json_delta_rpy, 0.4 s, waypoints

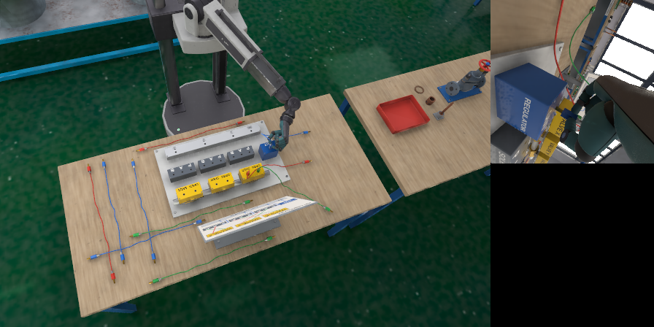R 721 122 915, 15 -93 -34, 98 18 -7, 0, tips 18 36 104, 19 59 105, 7 33 72, -8 29 65, -17 31 58. Base. Camera 1344 -369 2276, -38 23 -90, 35 93 9

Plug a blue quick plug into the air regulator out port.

{"arm": {"position": {"x": 0.5, "y": 0.1, "z": -1.9}, "rotation": {"roll": 0.1, "pitch": 0.0, "yaw": 0.0}, "thumb": {"thumb_x": 0.2, "thumb_y": 7.6, "thumb_z": -5.6}, "index": {"index_x": 1.5, "index_y": -7.5, "index_z": -3.5}, "middle": {"middle_x": 0.0, "middle_y": 0.0, "middle_z": -1.0}, "ring": {"ring_x": -0.5, "ring_y": 0.0, "ring_z": -1.1}, "little": {"little_x": 1.0, "little_y": 0.0, "little_z": 0.0}}, "base": {"forward": -0.2, "left": 0.0, "turn_left": 0.0}}
